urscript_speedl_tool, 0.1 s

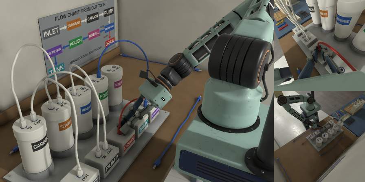R -38 541 752, -68 62 -38, -51 -3 86, 14. Base. Camera 626, 0 48 88, 100 -1 0

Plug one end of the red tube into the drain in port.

speedl(in_tool([0.000, 0.000, 0.000, 0.00, 0.00, 0.00]), a=5)
rq_move(255)
set_base([0.000, 0.000, 0.00])
